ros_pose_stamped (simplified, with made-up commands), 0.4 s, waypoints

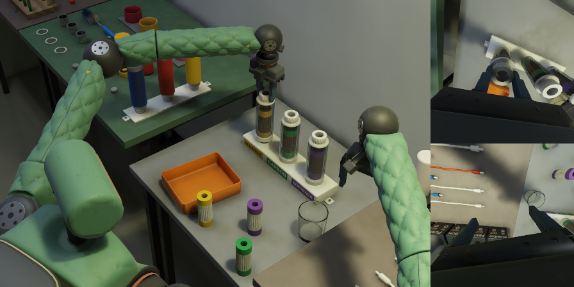R 591 -454 233, 0 0 -100, 0 100 0, 110. L 919 34 132, 0 0 -100, -17 -99 0, 41. Camera -467 -785 1292, 61 45 -65, 58 -81 -2
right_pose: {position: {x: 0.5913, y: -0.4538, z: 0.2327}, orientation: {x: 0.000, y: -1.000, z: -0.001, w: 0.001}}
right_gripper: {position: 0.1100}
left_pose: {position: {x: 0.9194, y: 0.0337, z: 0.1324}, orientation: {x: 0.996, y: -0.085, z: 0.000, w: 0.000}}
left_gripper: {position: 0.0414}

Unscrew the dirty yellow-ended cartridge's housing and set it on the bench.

right_pose: {position: {x: 0.5911, y: -0.4536, z: 0.2328}, orientation: {x: 0.000, y: -1.000, z: 0.000, w: 0.001}}
left_pose: {position: {x: 0.9195, y: 0.0346, z: 0.1344}, orientation: {x: 0.941, y: 0.338, z: -0.001, w: 0.000}}
left_gripper: {position: 0.0300}
